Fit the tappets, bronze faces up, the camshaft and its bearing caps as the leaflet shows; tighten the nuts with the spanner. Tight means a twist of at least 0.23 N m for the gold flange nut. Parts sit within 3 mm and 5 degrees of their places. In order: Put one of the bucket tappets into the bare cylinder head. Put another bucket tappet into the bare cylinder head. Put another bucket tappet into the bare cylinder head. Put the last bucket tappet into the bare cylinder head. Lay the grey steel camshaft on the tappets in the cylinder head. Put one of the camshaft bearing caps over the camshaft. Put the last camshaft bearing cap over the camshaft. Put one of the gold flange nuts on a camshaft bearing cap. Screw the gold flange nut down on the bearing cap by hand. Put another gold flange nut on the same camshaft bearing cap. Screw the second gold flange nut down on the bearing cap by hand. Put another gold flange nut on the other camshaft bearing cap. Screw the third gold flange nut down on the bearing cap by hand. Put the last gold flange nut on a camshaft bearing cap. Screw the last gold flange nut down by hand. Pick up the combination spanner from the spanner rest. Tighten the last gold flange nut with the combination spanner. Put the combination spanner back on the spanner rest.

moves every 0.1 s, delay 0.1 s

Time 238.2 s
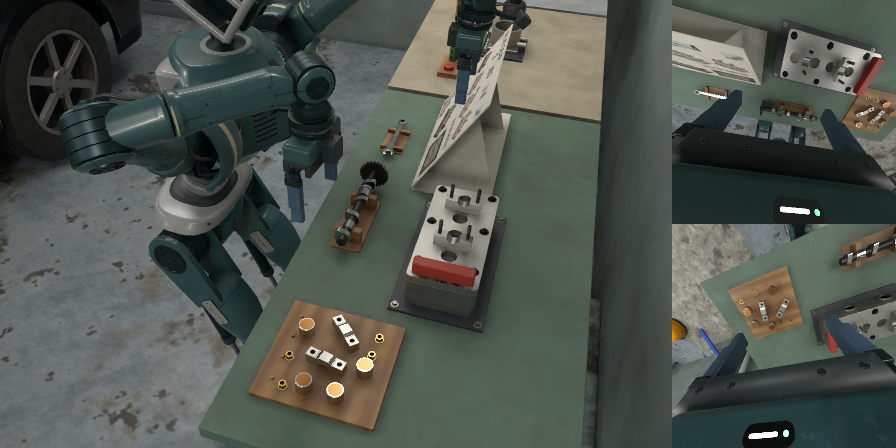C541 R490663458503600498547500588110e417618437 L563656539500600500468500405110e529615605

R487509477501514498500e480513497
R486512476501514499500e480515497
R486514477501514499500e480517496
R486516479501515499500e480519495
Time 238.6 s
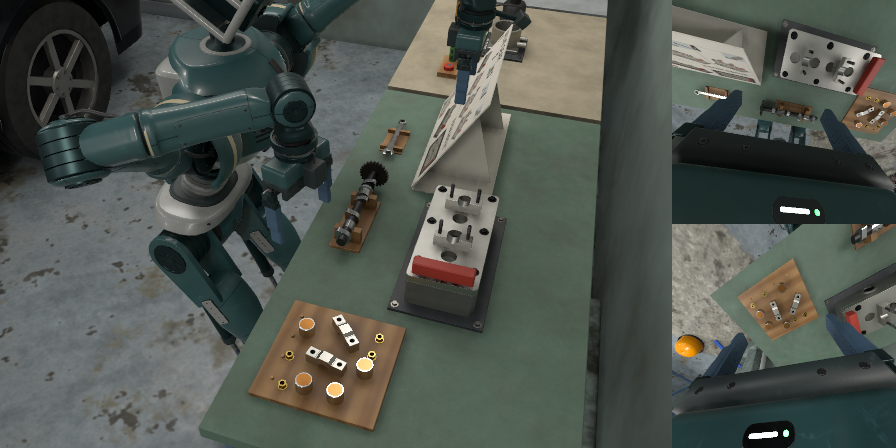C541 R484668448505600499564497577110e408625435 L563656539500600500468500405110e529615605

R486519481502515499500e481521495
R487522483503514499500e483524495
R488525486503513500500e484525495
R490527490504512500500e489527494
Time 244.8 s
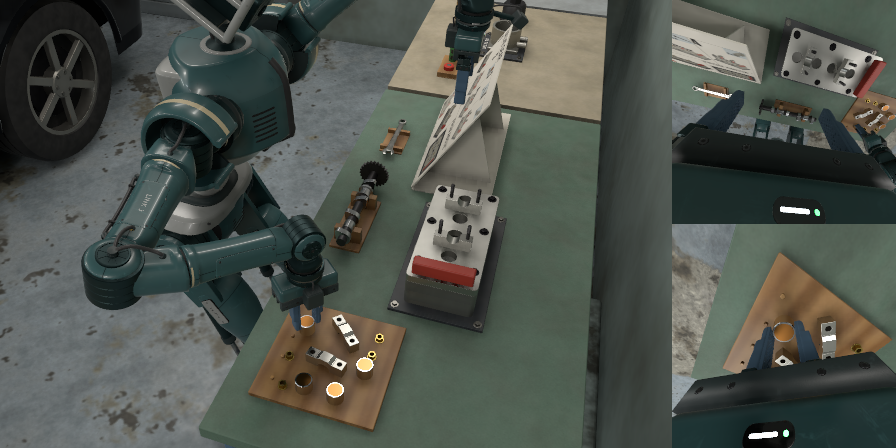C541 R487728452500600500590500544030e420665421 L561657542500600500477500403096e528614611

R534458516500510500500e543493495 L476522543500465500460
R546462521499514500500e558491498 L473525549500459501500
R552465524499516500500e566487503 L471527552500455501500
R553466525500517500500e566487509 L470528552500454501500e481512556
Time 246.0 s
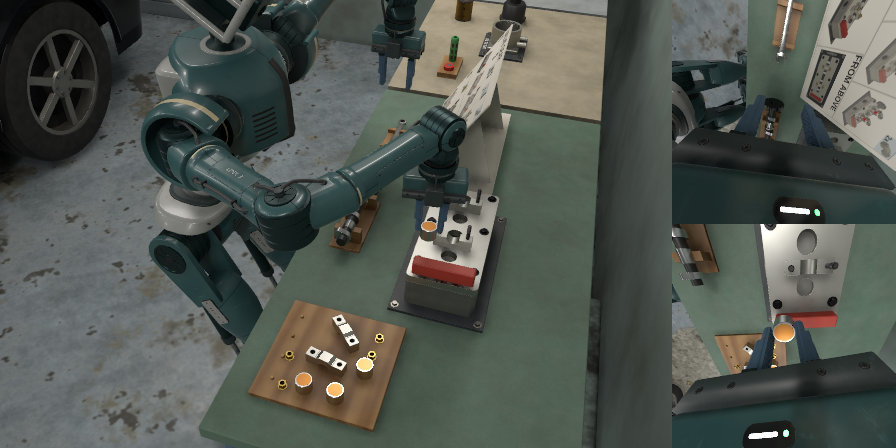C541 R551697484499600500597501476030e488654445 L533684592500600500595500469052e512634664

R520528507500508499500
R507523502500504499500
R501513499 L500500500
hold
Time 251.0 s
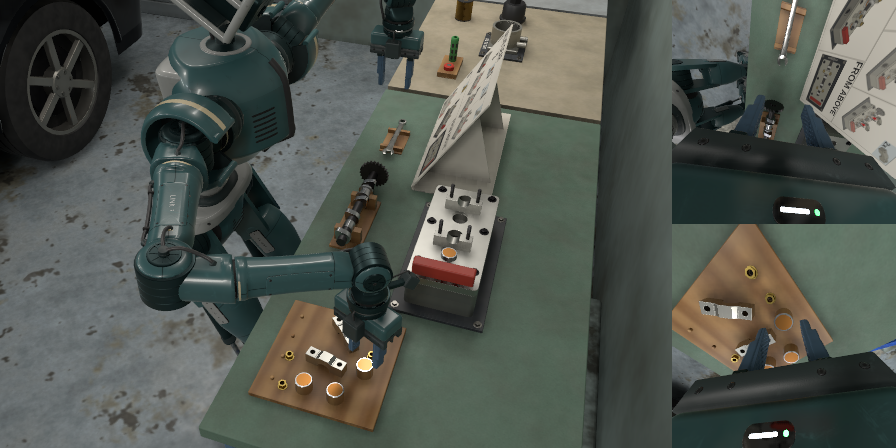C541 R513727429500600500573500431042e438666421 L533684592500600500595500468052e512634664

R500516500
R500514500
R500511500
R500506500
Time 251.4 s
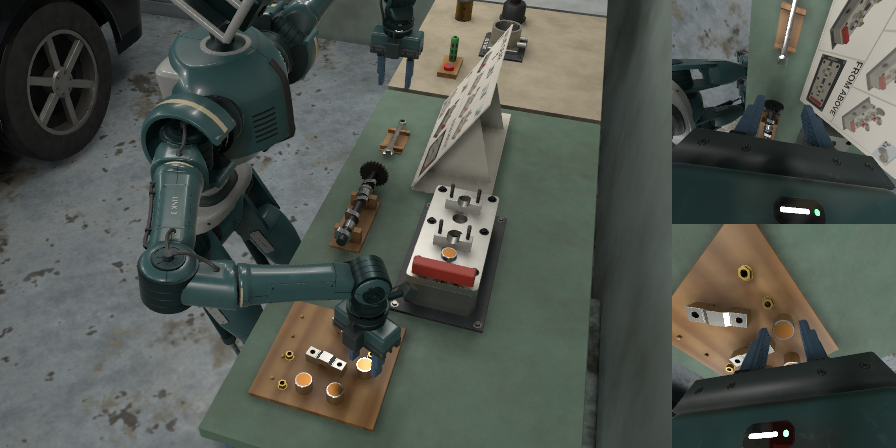C541 R513733429500600500573500431042e439667421 L533684592500600500595500468052e512634664

R500502500
hold
hold
R500500500500500500477
hold
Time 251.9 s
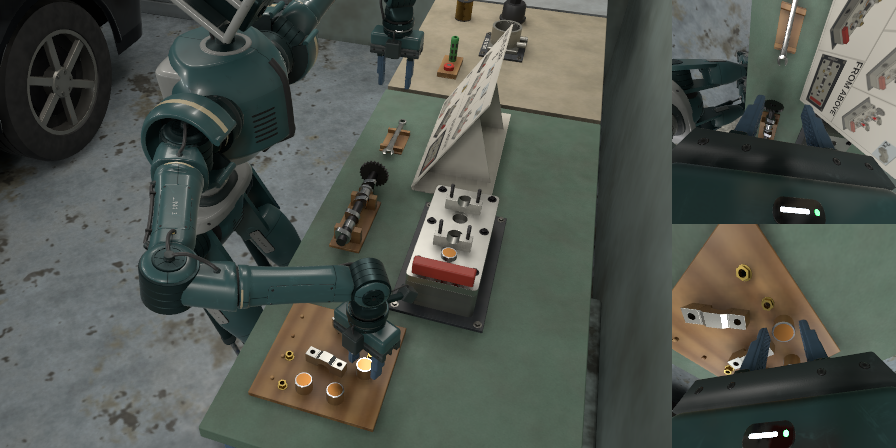C541 R513733429500600500573500431039e439667421 L533684592500600500595500468052e512634664

hold
hold
hold
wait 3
R500493500
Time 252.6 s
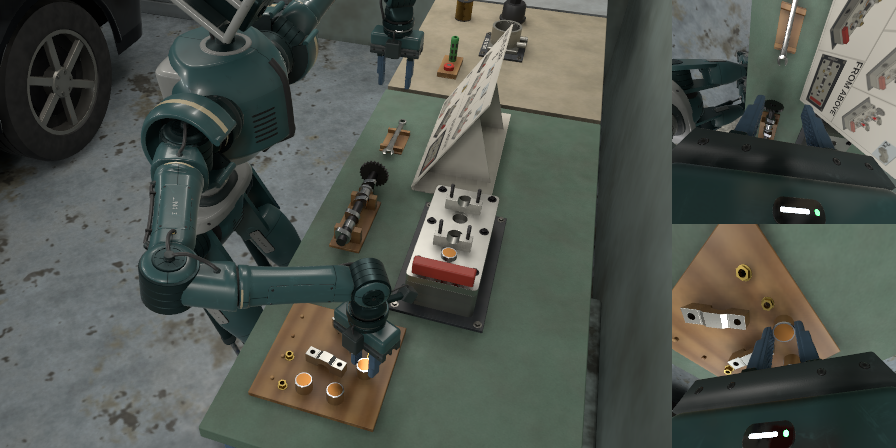C541 R513733429500600500573500431030e439667421 L533684592500600500595500468052e512634664

R501484501
R505470507500499500500
R510460515500497500500
R520459529500495500500e524487503 Le500500500
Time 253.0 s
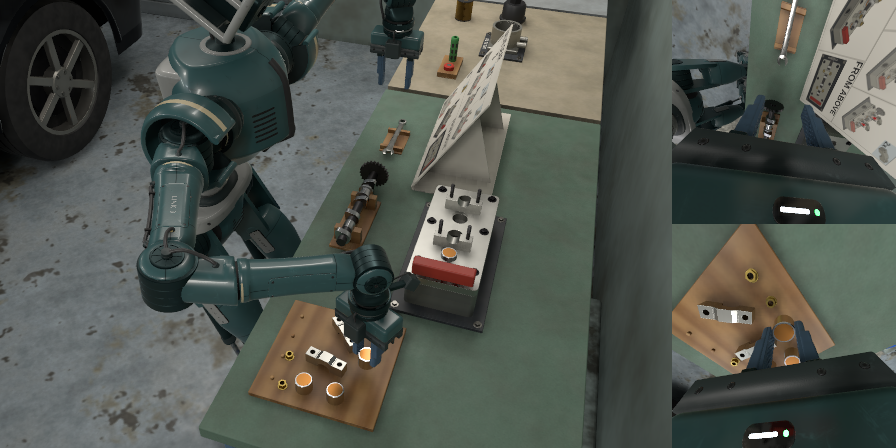C541 R515722432501600500574500433030e440665421 L533683592500600500595500468052e512634664

R527464540500493501500e536486506
R531467546500492501500
R532468547500492500500
R532469547500492500500
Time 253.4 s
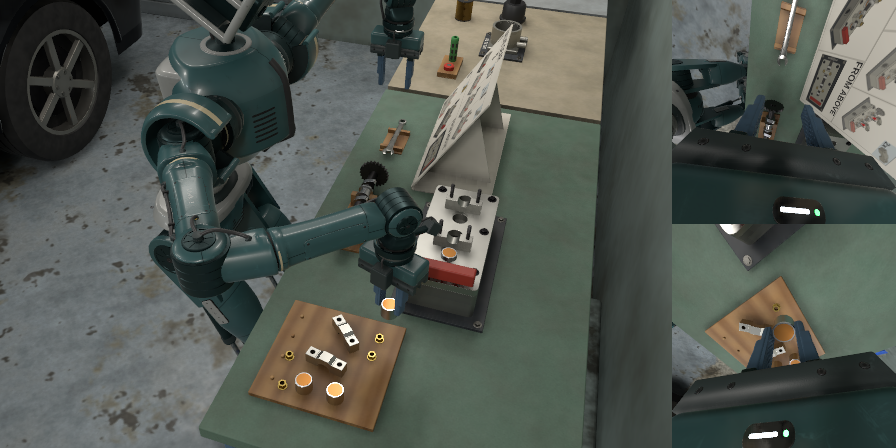C541 R529706452500600500582500442030e457660424 L533684592500600500595500468052e512634664

R533471548500492500500
R534476550500492500500
R535482551500491499500
R536488553500491499500e545489534
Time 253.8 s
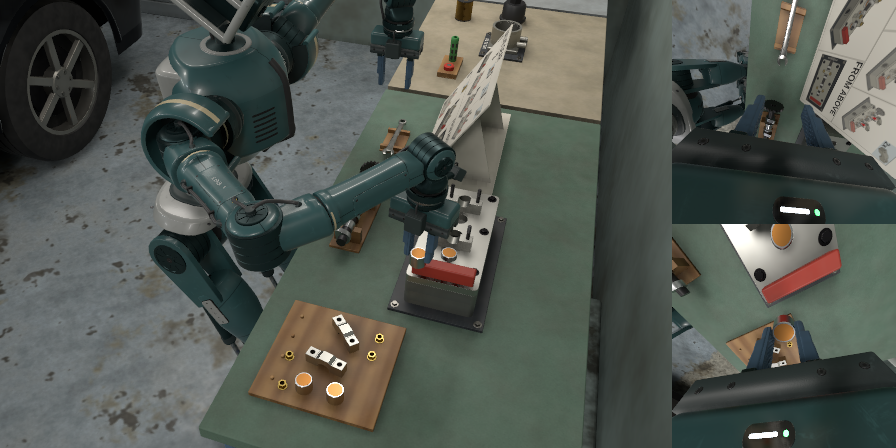C541 R541697471499600500587500451030e476655435 L533684592500600500595500468052e512634664

R536494554500491499500e542491537
R536498554500491500500
R535502552500491500500
R529514543500493499500
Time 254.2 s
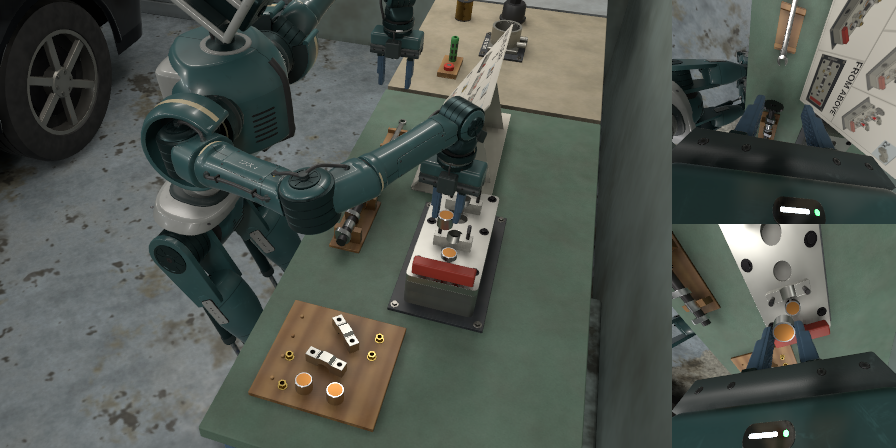C541 R556696493499600500593501463030e494652453 L533683592500600500595500468052e512634664

R520526530500494499500
R510528515501496499500
R504521504
R501511499
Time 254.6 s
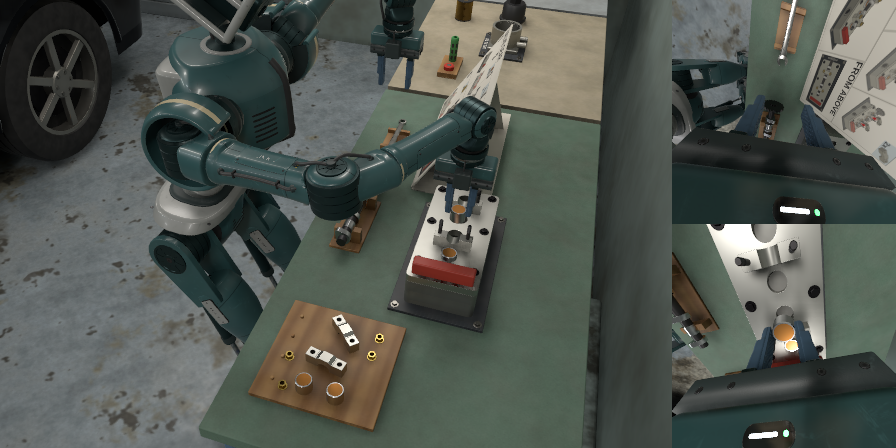C541 R561705502500600500595500469030e499657460 L533684592500600500595500468052e512634664

R500504499500500500500
hold
hold
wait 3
R499507500
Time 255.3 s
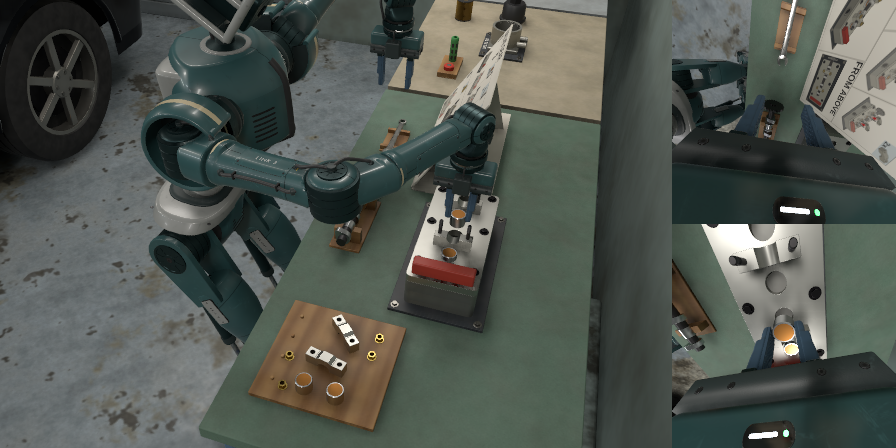C541 R561707502500600500595500469030e499658459 L533684592500600500595500468052e512634664

R499515500
R500518500
R500517500
R500514500
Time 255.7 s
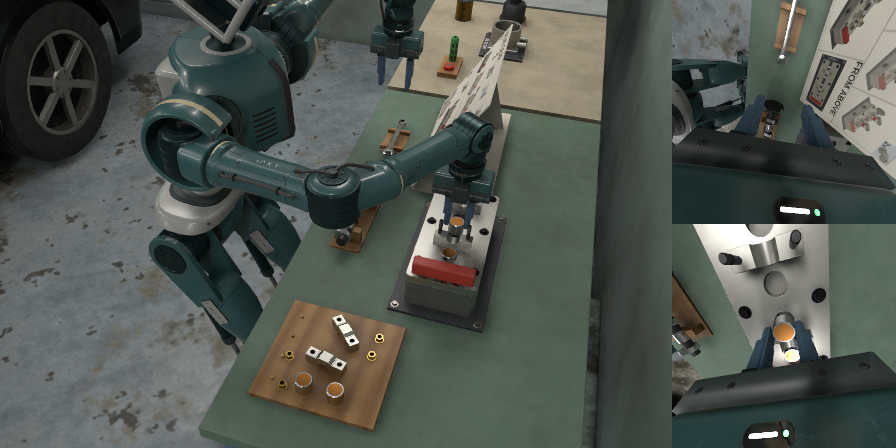C541 R561714502500600500595500469030e499661459 L533684592500600500595500468052e512634664

R499512500
R500511500
R499510500
R499506500
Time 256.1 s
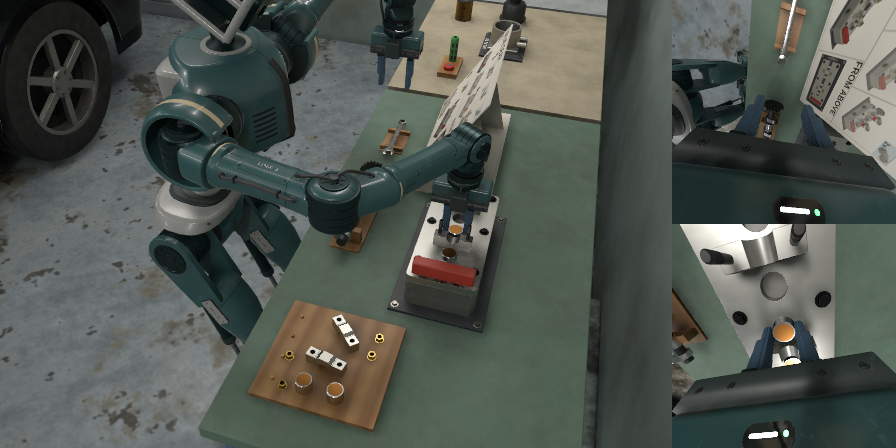C541 R561718501500600500595500469030e499663459 L533684592500600500595500468052e512634664

hold
hold
R500501500500500501511
hold
hold
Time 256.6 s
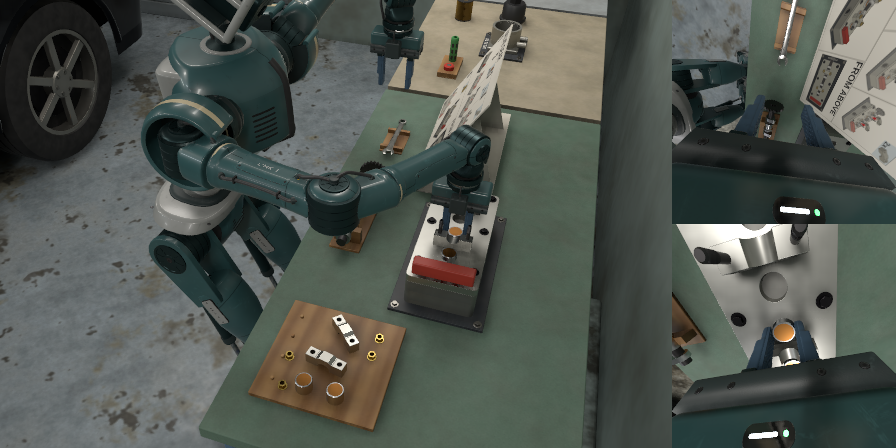C541 R561718501500600500595500469035e499663459 L533684592500600500595500468052e512634664

hold
hold
hold
R500492500
R500482500
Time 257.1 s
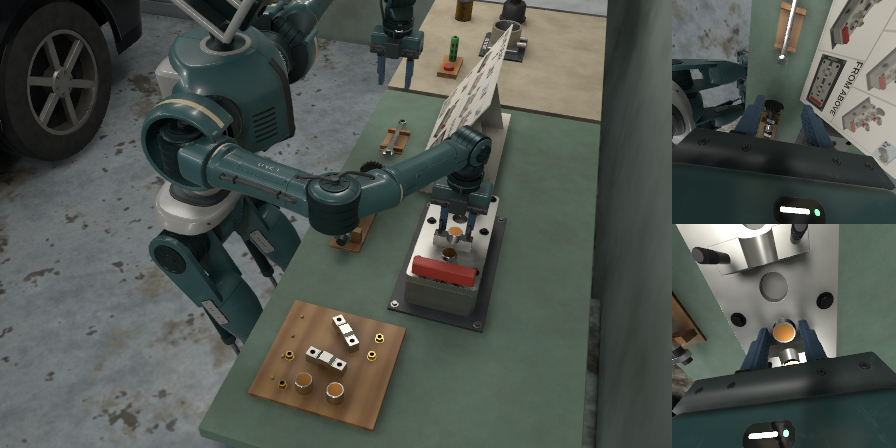C541 R561718501499600500595501469041e499663459 L533684592500600500595500468052e512634664

R499465499
R496454495500500500504
R482460481
R467476465
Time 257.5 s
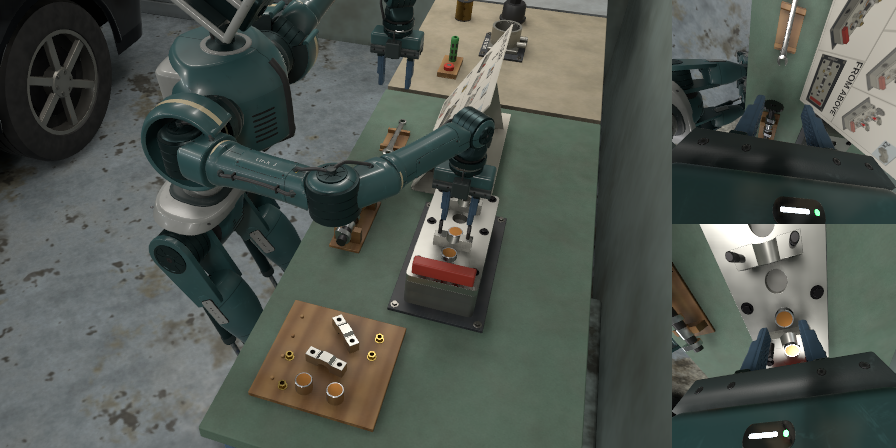C541 R558702498500600500595500469045e497655456 L533684592500600500595500468052e512634664

R457490454
R454498451
R453505451
R453508451
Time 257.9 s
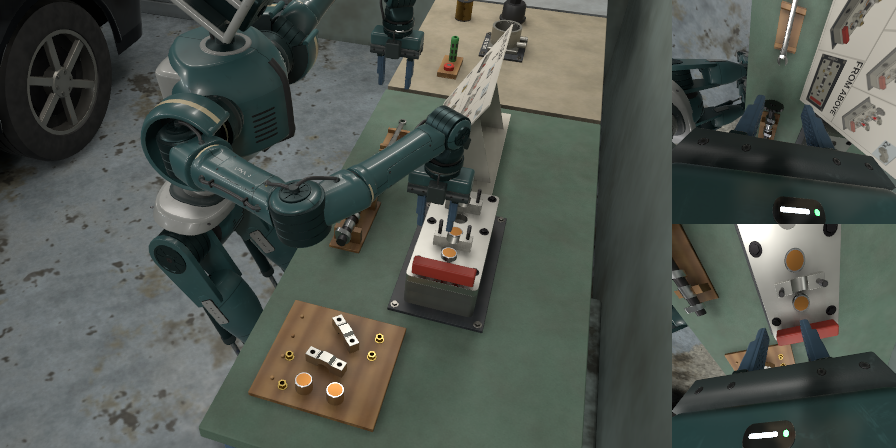C541 R542699481500600500595500469045e479656436 L533684592500600500595500468052e512634664

R453512451e444506466
R454516452
R455519453
R455522453
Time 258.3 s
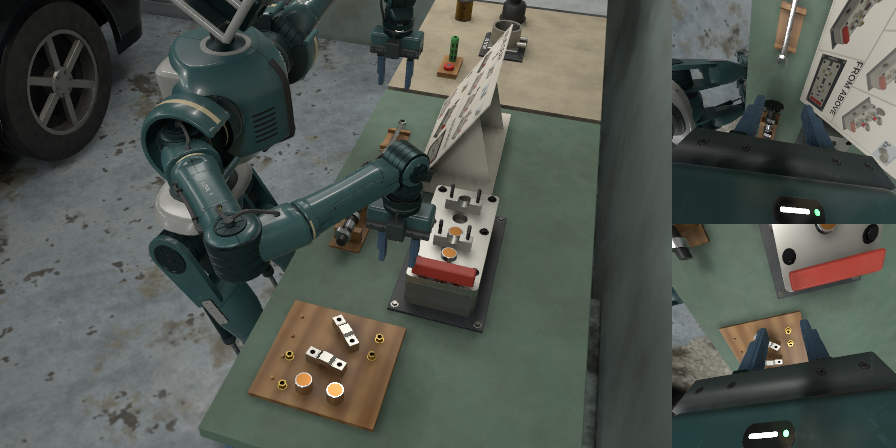C541 R523705461500600500595500469045e455660424 L533684592500600500595500468052e512634664

R456523453500500500500
R456523454
R457522454
R457522455
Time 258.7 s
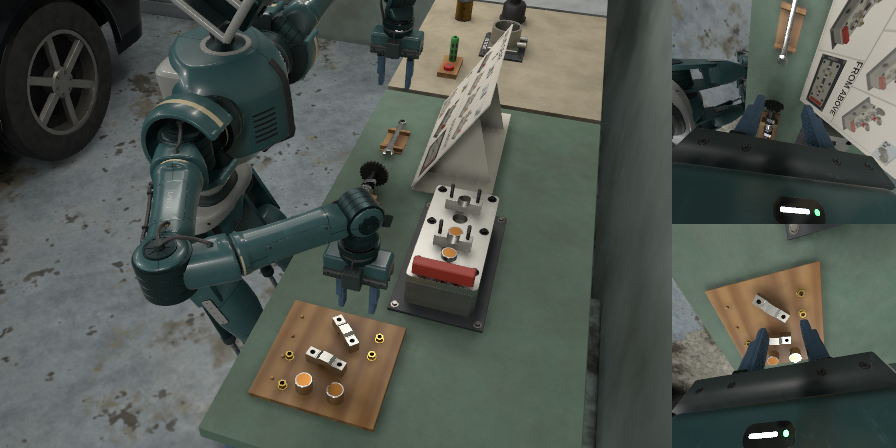C541 R503715439500600500595500469045e430664420 L533683592500600500595500468052e512634664

R460521457
R464519462
R474514472
R483508482
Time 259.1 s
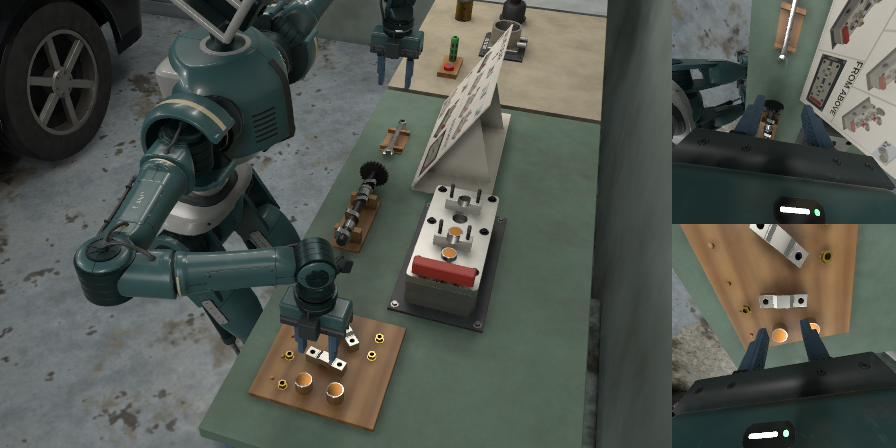C541 R489723424500600500595500469045e413664423 L533683592500600500595500468052e512634664

R492504491
hold
hold
hold
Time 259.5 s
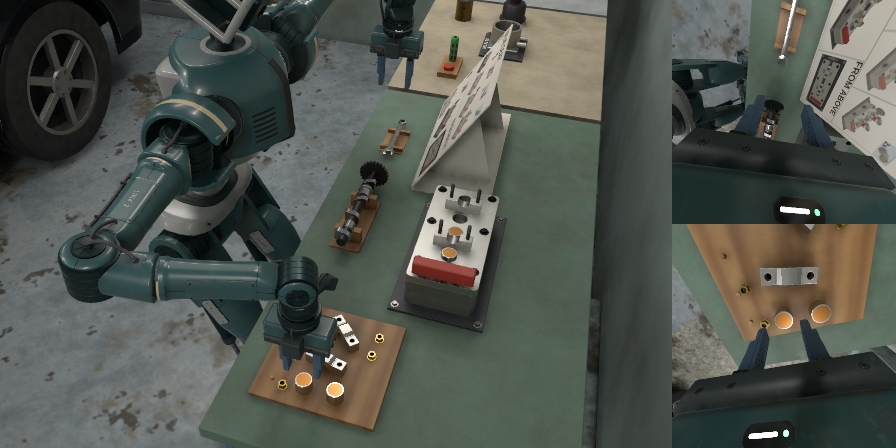C541 R486724421500600500595500469045e411664423 L533684592500600500595500468052e512634664

hold
R500506501500500500497
R500512501
R500517500
R500517500
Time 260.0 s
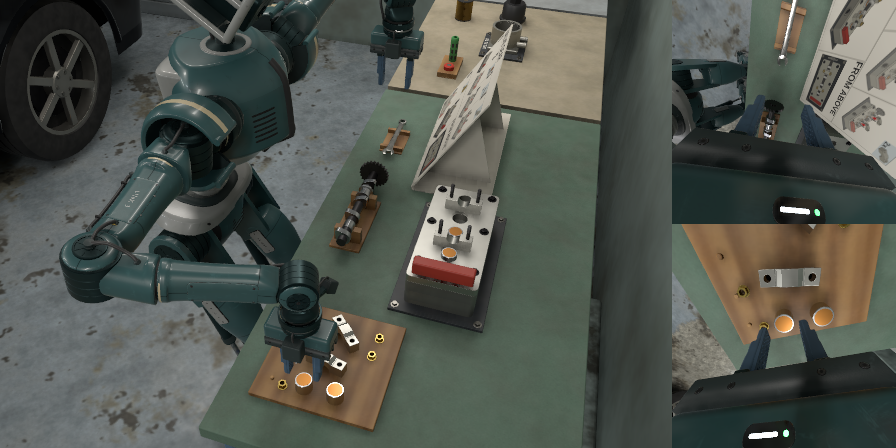C541 R486728421500600500595500469042e411664423 L533684592500600500595500468052e512634664

R500515500
R500511500
hold
R500502500
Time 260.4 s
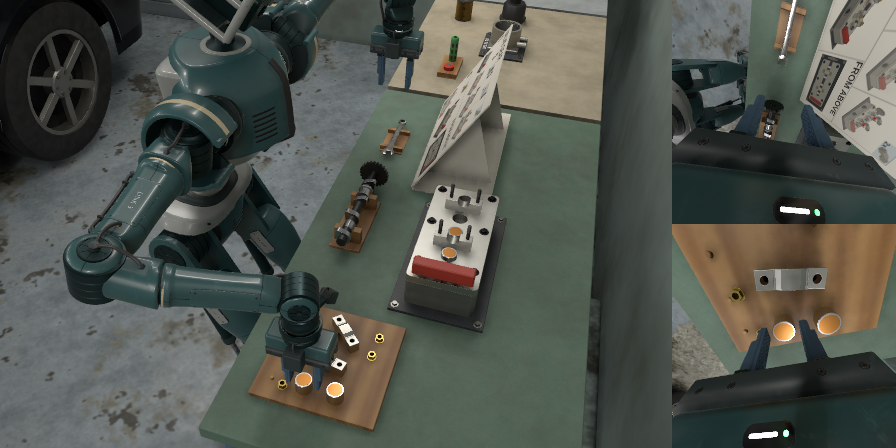C541 R486733421500600500595500469042e412665423 L533684592500600500595500468052e512634664

hold
hold
R500500500500500500477
hold
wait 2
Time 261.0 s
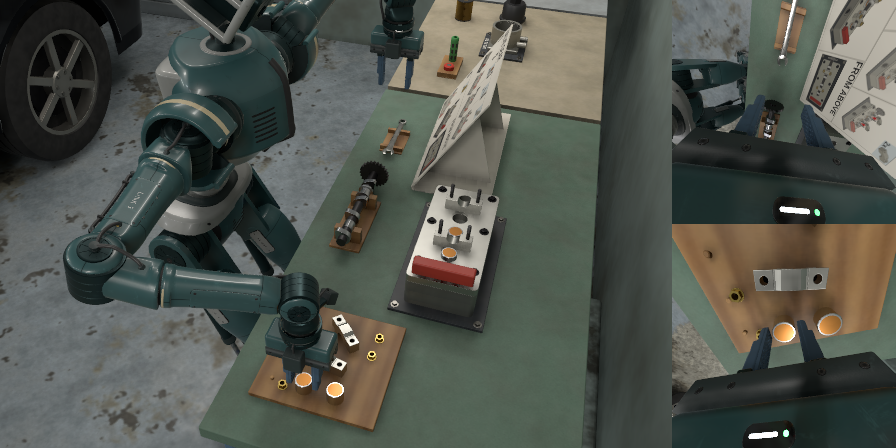C541 R486733421500600500595500469030e412665423 L533684592500600500595500468052e512634664

hold
hold
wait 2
R500492500
R501482502
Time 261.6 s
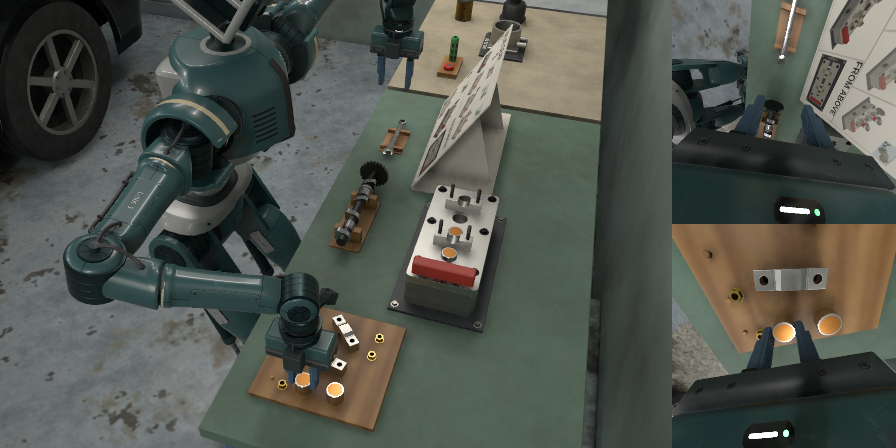C541 R486732421500600500595500469030e412664423 L533684592500600500595500468052e512634664

R508469509
R516462518
R528463531
R536470541e541496493 Le500500500
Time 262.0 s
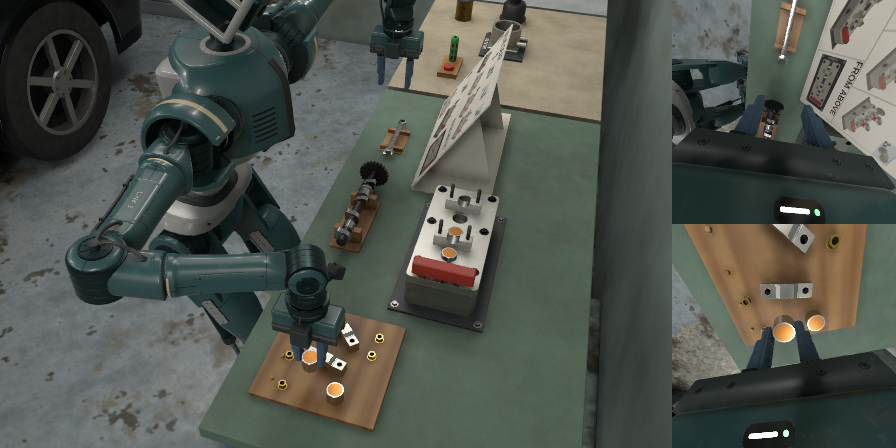C541 R492718428500600500595500468030e417664422 L533683592500600500595500468052e512634664

R540474547
R541474547
R540476548
R541475547
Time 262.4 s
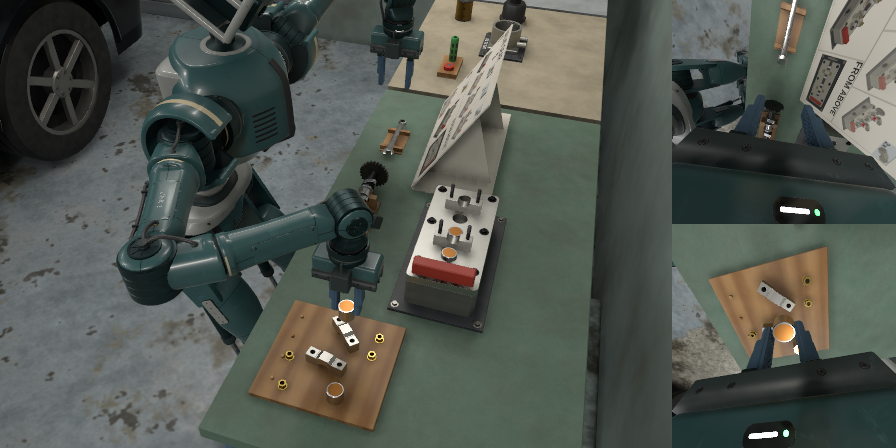C541 R511706451500600500595500469030e440661421 L533683592500600500595500468052e512634664

R541476547e558486512
R542477548
R543481549
R543485550
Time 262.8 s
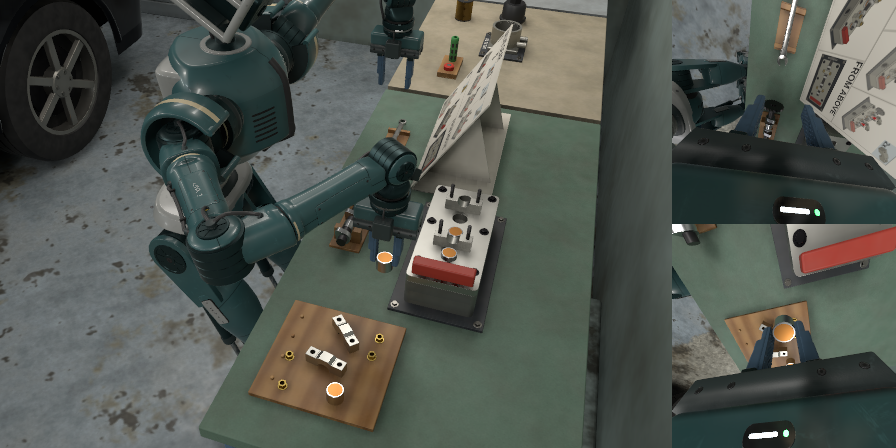C541 R527698468500600500595500469030e465656428 L533684592500600500595500468052e512634664

R544491550
R544495550
R544499551
R545500552
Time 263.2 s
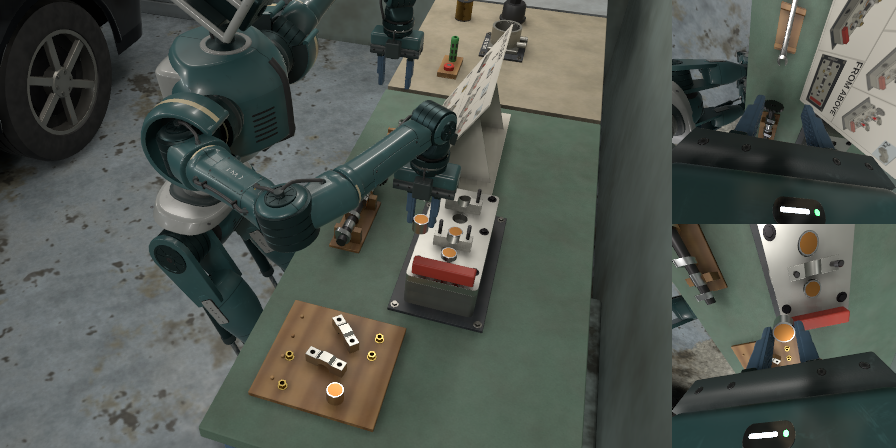C541 R547695493499600500595501469030e487653444 L533684592500600500595500468052e512634664

R545501551
R544503548
R537514541
R527525530
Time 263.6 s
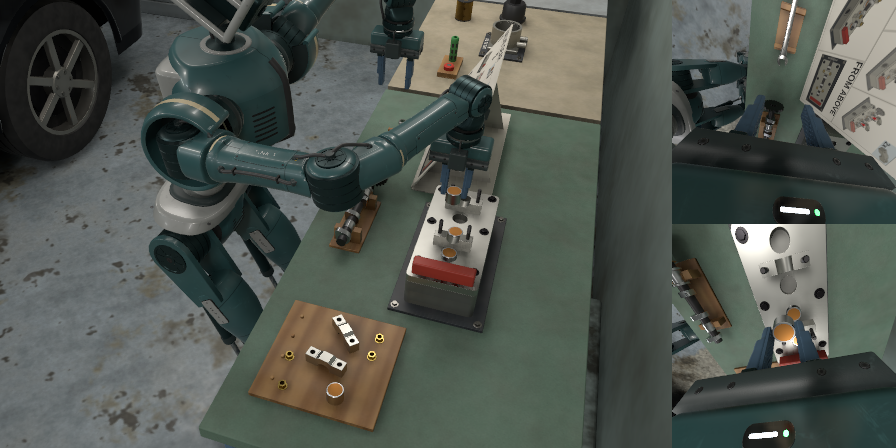C541 R563699512499600500595501469030e502653466 L533684592500600500595500468052e512634664

R515528515
R506522504
R501513499
hold
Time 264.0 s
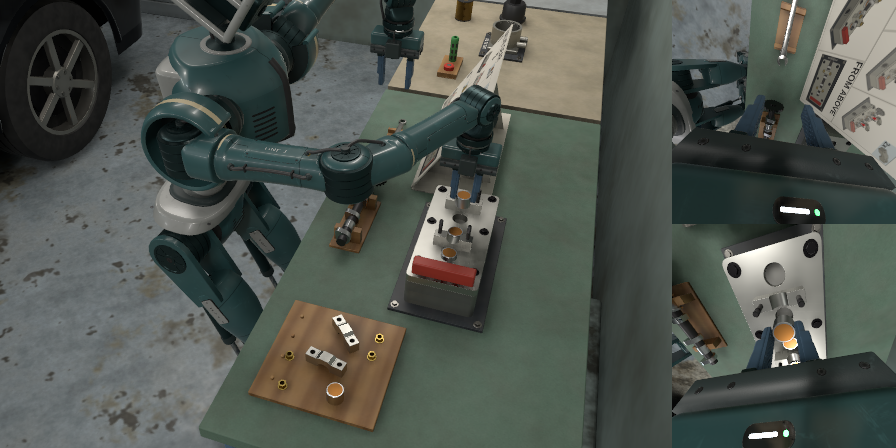C541 R566706515500600500595500469030e505658471 L533684592500600500595500468052e512634664

hold
hold
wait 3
R500508499
R499515499
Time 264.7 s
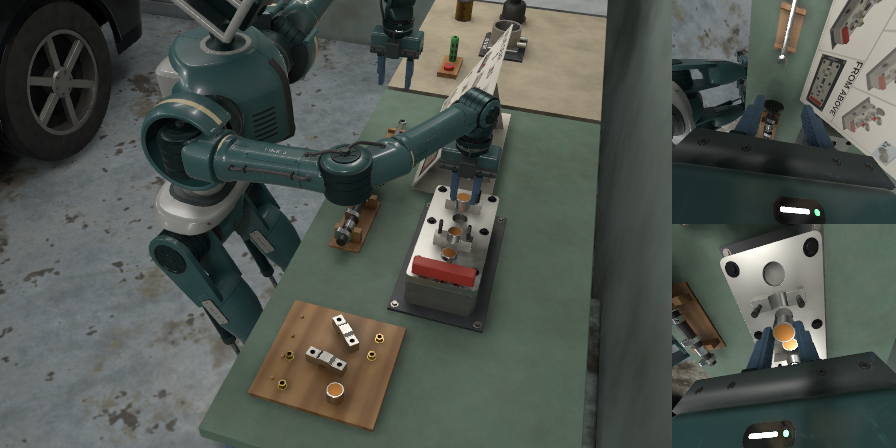C541 R566707514500600500595500469030e505658471 L533684592500600500595500468052e512634664

R499519499
R500517500
R500515500
R500512500
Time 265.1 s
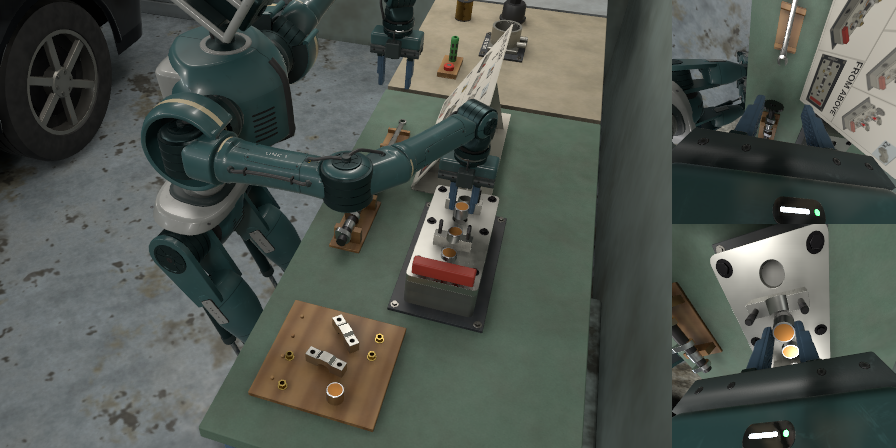C541 R565714514500600500595500469030e504662470 L533684592500600500595500468052e512634664

R500510500
R500509500
R500506500
hold
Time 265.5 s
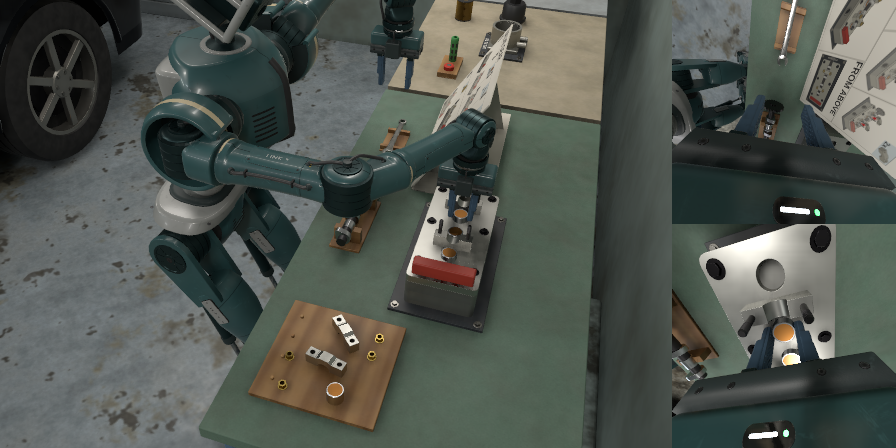C541 R565718514500600500595500469030e504664470 L533684592500600500595500468052e512634664

hold
R500500500500500500511
hold
hold
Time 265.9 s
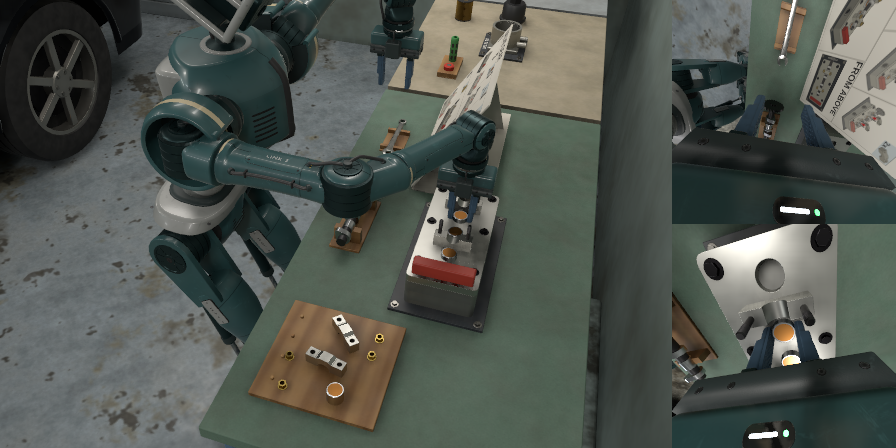C541 R566718514500600500595500469038e504664470 L533684592500600500595500468052e512634664

hold
hold
hold
R500492500
R499480499
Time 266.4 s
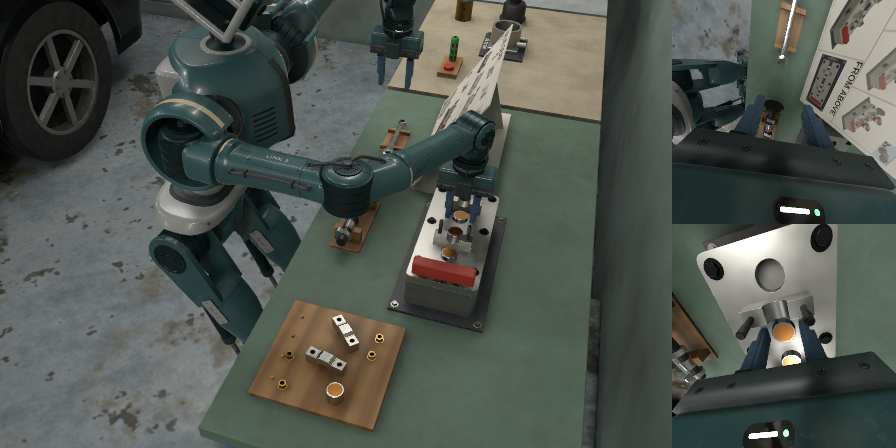C541 R566717514500600500595500469041e504663470 L533684592500600500595500468052e512634664

R498462497500501500500
R495451492500504500503
R482460474500512500500e486478473
R469479455500521500500e473485452
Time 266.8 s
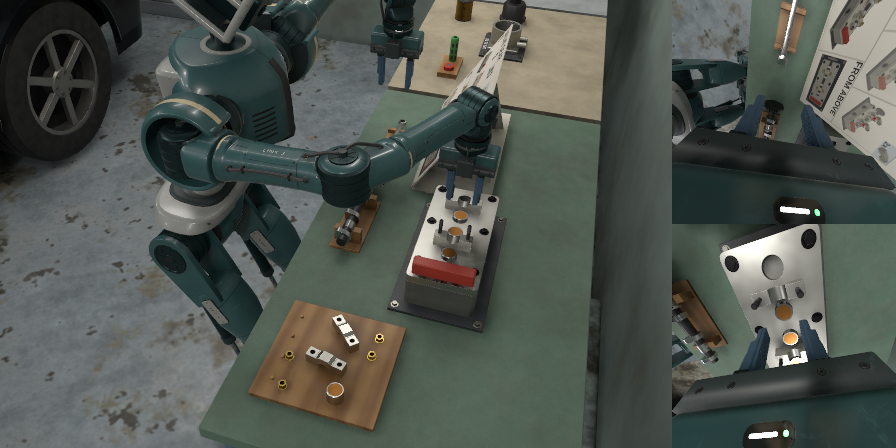C541 R560700507500600500591500458044e502655465 L533684592500600500595500468052e512634664

R462494442500526501500e464496443
R460500440500527501500e459502445
R459504440500528501500e453504448
R459506441500528501500
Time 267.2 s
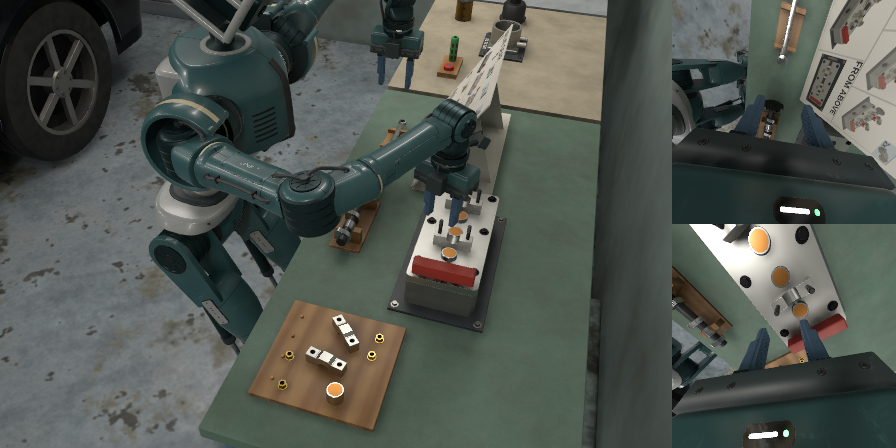C541 R546699485501600500571500430044e485654442 L533684592500600500595500468052e512634664

R459509440500528501500
R460513441500527501500
R461518442500527501500
R461521443500527501500
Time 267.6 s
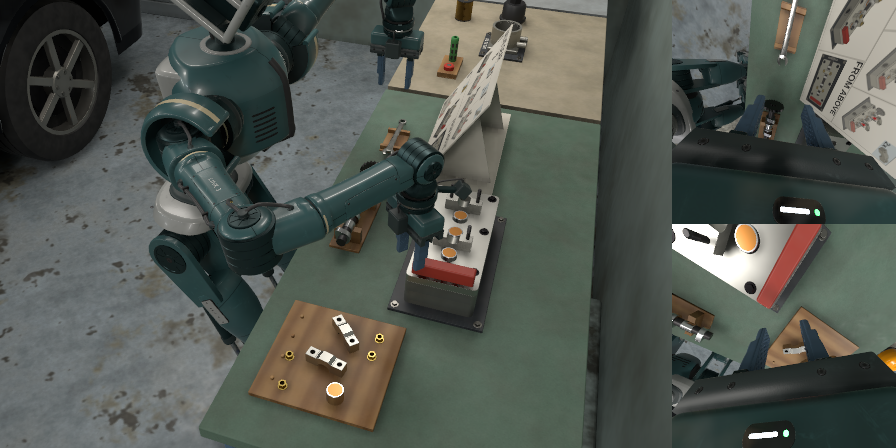C541 R530704461500600500539500408044e463658427 L533684592500600500595500468052e512634664

R462524444500526501500
R462525445500525500500
R462525445500525500500
R463524446499525500500
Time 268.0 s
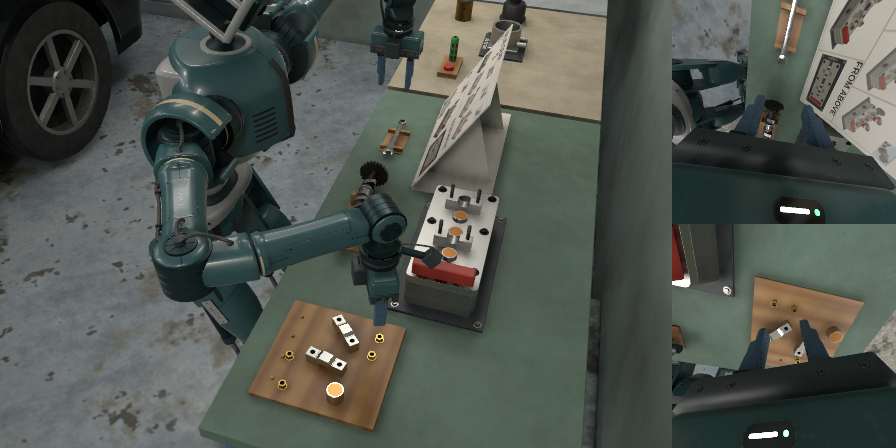C541 R514714437501600501503501400044e440663421 L533684592500600500595500468052e512634664

R465524448499524501500
R469521453500522501500
R477515466500516500500
R486510479499510500500
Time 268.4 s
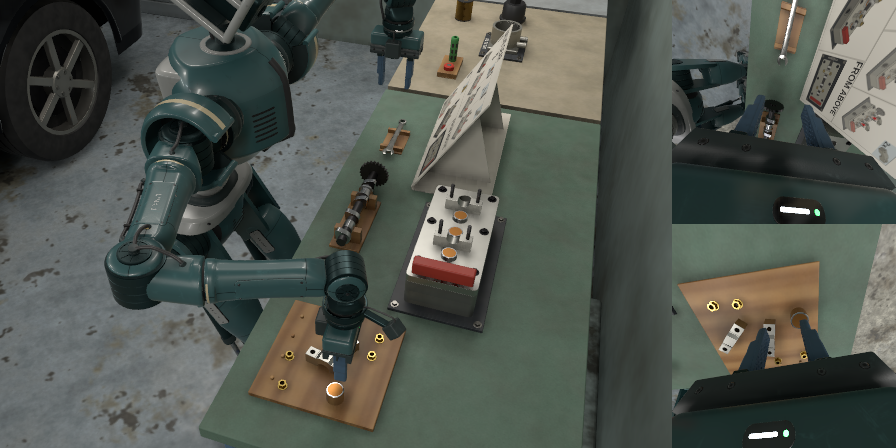C541 R501723418500600501472501404044e426664420 L533683592500600500595500468052e512634664

R494505490
hold
R500500500500500500500
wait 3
R500506501
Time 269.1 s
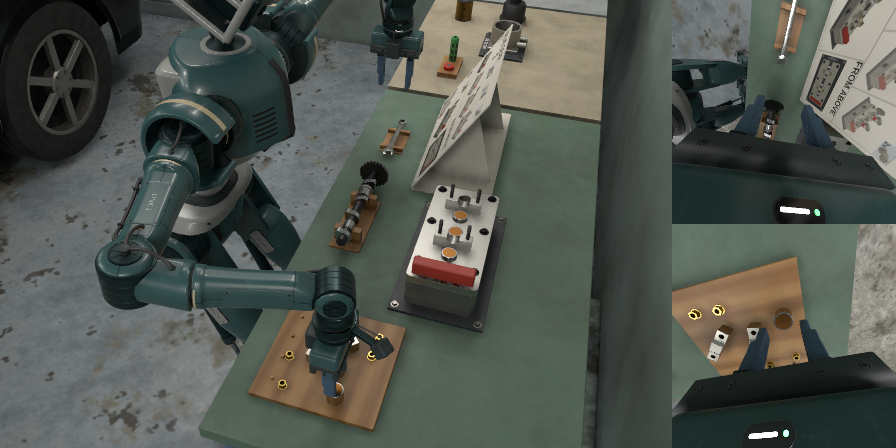C541 R500724416500600500468500405044e425665421 L533684592500600500595500468052e512634664

R500512501
R500516501
R500516501
R500514501
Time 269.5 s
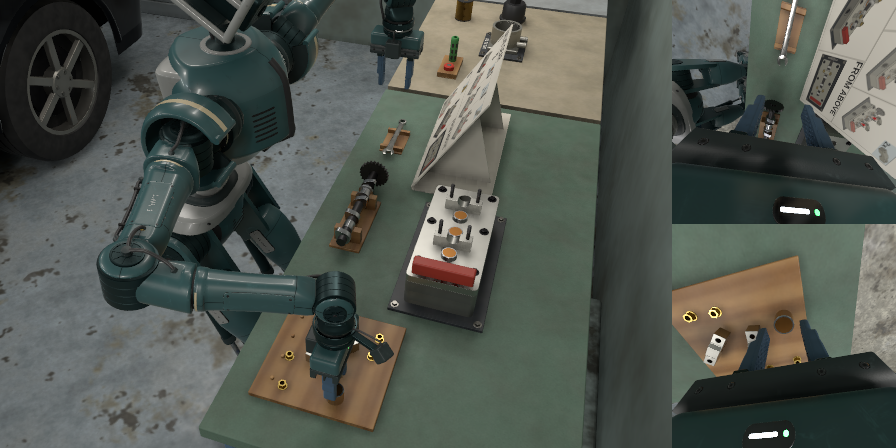C541 R500729416500600500468500405044e425666421 L533684592500600500595500468052e512634664

R500511500
hold
R500502500
R500500500
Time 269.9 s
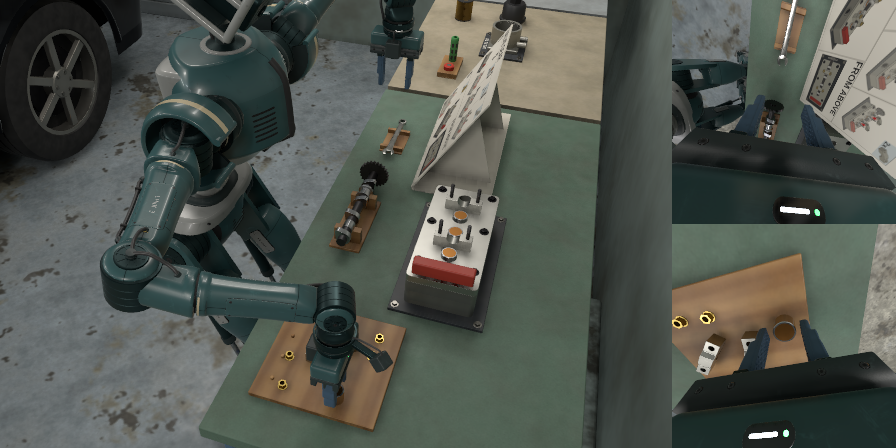C541 R500733416500600500468500405044e426666420 L533684592500600500595500468052e512634664

hold
R500500500500500500475
hold
hold
hold
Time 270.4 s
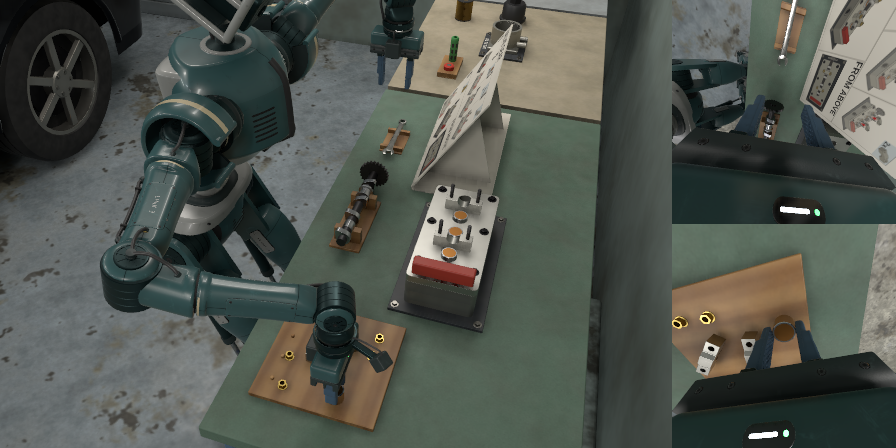C541 R500733416500600500468500405030e426666420 L533684592500600500595500468052e512634664

hold
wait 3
R500492500
R501483501
R506470508500503500500
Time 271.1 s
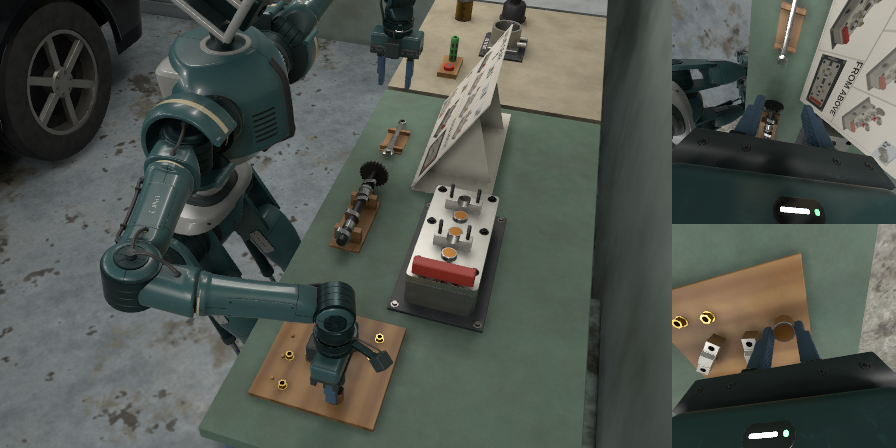C541 R500730416500600500468500405030e425666421 L533684592500600500595500468052e512634664

R512462519500507500500e510491499 Le500500500
R521463534500513500500e521490499
R529469545500518501500e531492499
R532474551501520501500e540494501
